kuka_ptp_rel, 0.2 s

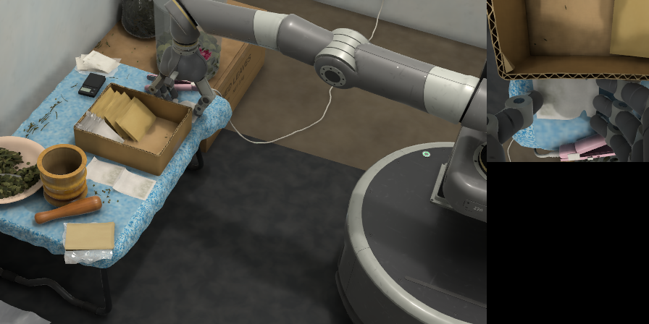R joints 96 85 -16 18 -11 92 -36, -51 -769 24, 0 -1 -100, -3 -100 1, 60, tips 0 -42 176, 30 41 178, 0 41 178, -30 41 178. Torso joints 243. Camera 1364 -131 1372, -67 -22 -71, -38 92 7

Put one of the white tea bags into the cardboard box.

PTP_REL {A1 0.32, A2 1.61, A3 -0.24, A4 -2.70, A5 -0.35, A6 1.36, A7 -0.20}
GRIP(62.7)
